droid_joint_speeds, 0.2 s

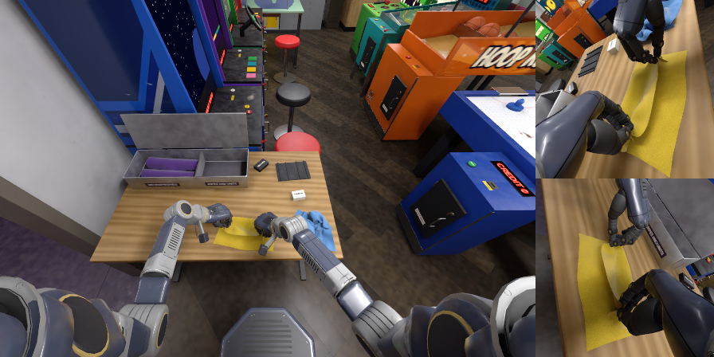R joints 17 10 -51 72 20 -43 -19, 435 17 50, 0 0 -100, 70 71 0, 0, tips 15 44 122, 21 57 125, 4 56 125, -13 52 121, -28 54 109. L joints 43 15 -43 65 47 -60 -72, 472 178 47, 0 0 -100, -58 81 -1, 0, tips 15 -50 120, 22 -55 125, 4 -53 124, -12 -51 122, -28 -53 109. Torso joints 776. Base. Head 0 52. Camera 108 1 830, 61 0 -79, 0 -100 0

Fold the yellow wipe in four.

[0.03, -0.12, 0.00, -0.03, -0.05, 0.10, -0.06, 1.00, 0.000, 0.000, 0.000, 0.000, 0.000, 0.000, 0.000, 0.000, 0.000, 0.000, 0.000, 0.000, 0.000, 0.000, 0.000, 0.05, -0.07, 0.01, -0.03, -0.01, 0.03, -0.10, 1.00, 0.000, 0.000, 0.000, 0.000, 0.000, 0.000, 0.000, 0.000, 0.000, 0.000, 0.000, 0.000, 0.000, 0.000, 0.000, 0.000, 0.000, 0.000, 0.00, 0.00, 0.00]
